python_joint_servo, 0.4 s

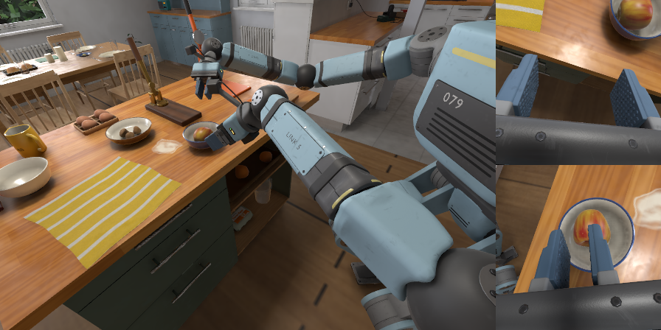R joints 61 41 -33 70 -80 83 -50, 753 -364 576, 24 77 -59, 94 -34 -6, 22. L joints 87 12 -85 87 50 -57 -129, 694 -108 570, 63 -45 -63, -58 -82 0, 75. Torso joints 259. Camera 661 405 894, -4 -76 -65, -99 10 -5
right.servo_j([1.062, 0.711, -0.583, 1.224, -1.398, 1.453, -0.879])
right.gripper.move(0.022)
left.servo_j([1.517, 0.204, -1.492, 1.526, 0.870, -0.990, -2.257])
left.gripper.move(0.075)
torso.move(0.259)

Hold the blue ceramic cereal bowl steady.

right.servo_j([1.056, 0.716, -0.578, 1.234, -1.393, 1.449, -0.881])
left.servo_j([1.517, 0.205, -1.492, 1.528, 0.869, -0.991, -2.256])
